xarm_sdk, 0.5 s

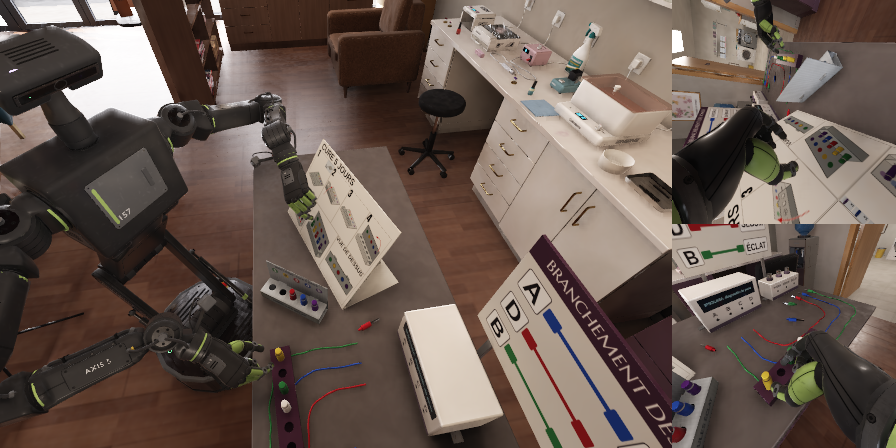R 552 -142 94, 29 57 -77, 89 -45 1, 17, tips 15 25 124, 15 70 125, 6 44 74, -10 40 66, -22 39 60. L 461 242 178, 53 22 -82, -37 93 1, 24, tips 15 -20 124, 15 -74 126, 7 -43 74, -10 -40 66, -21 -39 59. Base. Camera 804 -276 842, -29 58 -76, 89 45 0
right.set_servo_cartesian([552.0, -142.1, 94.0, 179.2, -39.7, 63.8])
right.set_gripper_position(153)
right.move_thumb(15.1, 24.6, 124.0)
right.move_index(15.1, 69.9, 125.4)
right.move_middle(6.1, 43.9, 73.8)
right.move_ring(-10.0, 40.0, 65.9)
right.move_little(-21.6, 38.7, 59.5)
left.set_servo_cartesian([460.6, 241.9, 177.9, 179.6, 34.7, -158.2])
left.set_gripper_position(213)
left.move_thumb(14.8, -19.6, 124.2)
left.move_index(15.3, -74.2, 125.5)
left.move_middle(6.6, -43.2, 74.3)
left.move_ring(-9.8, -40.4, 65.8)
left.move_little(-21.0, -38.7, 59.3)
base.move(0.0, 0.0, 0.0)

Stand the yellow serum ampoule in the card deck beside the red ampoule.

right.set_servo_cartesian([561.0, -122.3, 81.3, 179.2, -39.7, 63.8])
right.set_gripper_position(100)
right.move_thumb(15.1, 27.0, 124.0)
right.move_index(15.2, 66.4, 125.4)
right.move_middle(6.1, 42.8, 73.8)
right.move_ring(-10.0, 41.0, 65.9)
right.move_little(-20.6, 38.7, 59.5)
left.set_servo_cartesian([460.5, 241.9, 177.9, 179.6, 34.7, -158.2])
left.set_gripper_position(214)
left.move_thumb(15.0, -19.8, 124.3)
left.move_middle(6.5, -43.3, 73.6)
left.move_ring(-9.8, -40.4, 65.9)
left.move_little(-20.6, -38.7, 59.3)
